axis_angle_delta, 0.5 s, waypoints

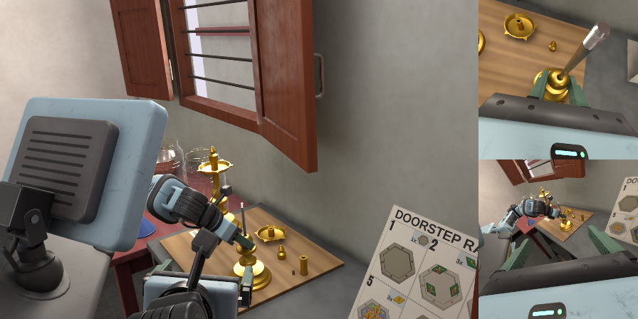R 404 -57 361, 20 94 -27, 96 -24 -11, 110. L 503 398 130, 62 27 -74, 40 -92 0, 38. Base. Camera 420 -587 718, 9 94 -34, 99 -12 -9

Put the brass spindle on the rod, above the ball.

right position: 0.0 0.0 0.0
left position: -0.1 0.0 -0.2; rotation: 0.40 0.92 0.04 0.5; gripper: 5.9
base: 0.0 0.0 0.0
